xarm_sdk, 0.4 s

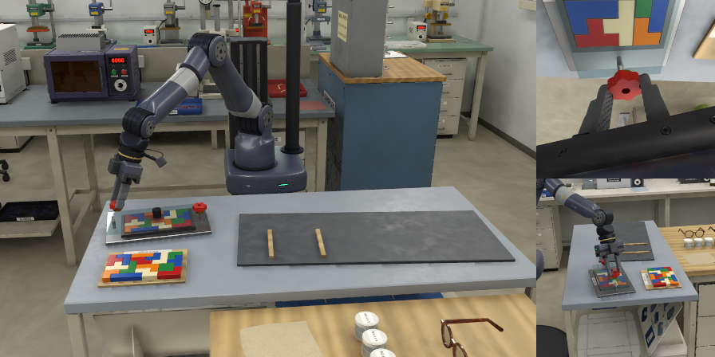R 531 -413 92, 14 -33 -93, 91 40 0, 34. Base. Camera 1923 -148 716, -92 10 -38, 10 99 0
arm.set_servo_cartesian([530.9, -413.0, 92.5, -179.9, 21.0, 113.9])
arm.set_gripper_position(262)
base.move(0.0, 0.0, 0.0)

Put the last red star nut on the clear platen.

arm.set_servo_cartesian([531.0, -411.3, 93.4, -179.8, 21.2, 113.9])
arm.set_gripper_position(217)
base.move(0.1, -4.4, 0.0)
